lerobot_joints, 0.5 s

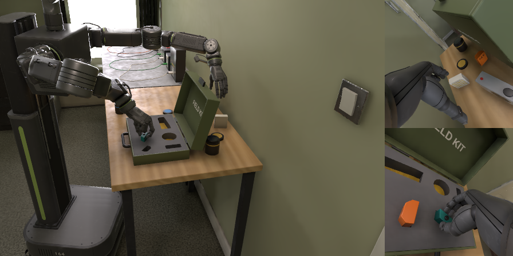R joints 106 45 -129 138 38 -74 114, 417 -154 865, 0 -1 -100, 99 -12 0, 20, tips 13 25 104, 20 57 105, 5 57 105, -9 36 47, -18 35 43. L joints 91 19 -97 35 127 -65 -59, 686 134 942, 0 0 -100, -39 92 0, 81, tips 13 10 103, 18 -89 104, 3 -90 105, -11 -90 102, -24 -88 86. Torso joints 675. Base. Camera 655 -1183 1485, -4 87 -49, 100 7 4
{"right_j1.pos": 105.8, "right_j2.pos": 45.1, "right_j3.pos": -129.5, "right_j4.pos": 138.1, "right_j5.pos": 37.7, "right_j6.pos": -74.5, "right_j7.pos": 113.6, "right_grip.pos": 24, "right_thumb_x.pos": 12.9, "right_thumb_y.pos": 24.9, "right_thumb_z.pos": 104.1, "right_index_x.pos": 20.1, "right_index_y.pos": 57.2, "right_index_z.pos": 105.0, "right_middle_x.pos": 5.5, "right_middle_y.pos": 57.1, "right_middle_z.pos": 104.9, "right_ring_x.pos": -8.7, "right_ring_y.pos": 36.0, "right_ring_z.pos": 46.8, "right_little_x.pos": -18.4, "right_little_y.pos": 35.1, "right_little_z.pos": 42.6, "left_j1.pos": 90.8, "left_j2.pos": 18.8, "left_j3.pos": -97.4, "left_j4.pos": 35.4, "left_j5.pos": 127.4, "left_j6.pos": -64.8, "left_j7.pos": -59.1, "left_grip.pos": 100, "left_thumb_x.pos": 12.6, "left_thumb_y.pos": 10.4, "left_thumb_z.pos": 103.3, "left_index_x.pos": 17.7, "left_index_y.pos": -89.0, "left_index_z.pos": 104.3, "left_middle_x.pos": 3.3, "left_middle_y.pos": -89.5, "left_middle_z.pos": 105.2, "left_ring_x.pos": -10.5, "left_ring_y.pos": -90.1, "left_ring_z.pos": 102.1, "left_little_x.pos": -23.7, "left_little_y.pos": -87.9, "left_little_z.pos": 85.7, "t1.pos": 674.9, "forward.pos": 0.0, "left.pos": 0.0, "turn_left.pos": 0.0}

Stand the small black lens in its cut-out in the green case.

{"right_j1.pos": 113.8, "right_j2.pos": 45.1, "right_j3.pos": -125.0, "right_j4.pos": 130.9, "right_j5.pos": 51.4, "right_j6.pos": -69.8, "right_j7.pos": 102.7, "right_grip.pos": 32, "right_thumb_x.pos": 12.9, "right_thumb_y.pos": 19.6, "right_thumb_z.pos": 104.1, "right_index_x.pos": 20.1, "right_index_y.pos": 58.9, "right_index_z.pos": 105.0, "right_middle_x.pos": 5.5, "right_middle_y.pos": 58.8, "right_middle_z.pos": 104.9, "right_ring_x.pos": -8.7, "right_ring_y.pos": 34.7, "right_ring_z.pos": 52.0, "right_little_x.pos": -17.4, "right_little_y.pos": 33.4, "right_little_z.pos": 48.2, "left_j1.pos": 90.8, "left_j2.pos": 18.7, "left_j3.pos": -97.3, "left_j4.pos": 35.2, "left_j5.pos": 127.4, "left_j6.pos": -64.9, "left_j7.pos": -59.1, "left_grip.pos": 100, "left_thumb_x.pos": 12.6, "left_thumb_y.pos": 10.4, "left_thumb_z.pos": 103.3, "left_index_x.pos": 17.7, "left_index_y.pos": -89.0, "left_index_z.pos": 104.3, "left_middle_x.pos": 3.3, "left_middle_y.pos": -89.5, "left_middle_z.pos": 105.2, "left_ring_x.pos": -10.5, "left_ring_y.pos": -90.1, "left_ring_z.pos": 102.1, "left_little_x.pos": -23.7, "left_little_y.pos": -87.9, "left_little_z.pos": 85.7, "t1.pos": 674.1, "forward.pos": 0.0, "left.pos": 0.0, "turn_left.pos": 0.0}
